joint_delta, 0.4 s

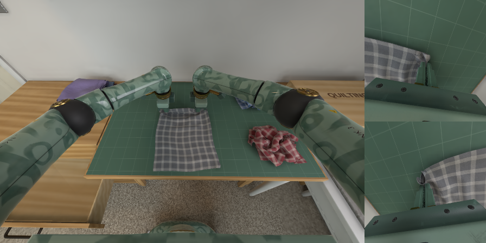R joints 84 10 -90 57 96 -86 -15, 628 -77 831, 18 1 -98, -98 1 -18, 3. L joints 78 10 -78 58 88 -93 -15, 627 80 830, 19 0 -98, 98 -1 19, 2. Torso joints 294. Base. Head 0 52. Camera 159 0 1322, 62 0 -78, 0 -100 0

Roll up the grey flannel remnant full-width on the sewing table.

R503504487509453544505502 L498504495509450541498502 B500500500 E500500
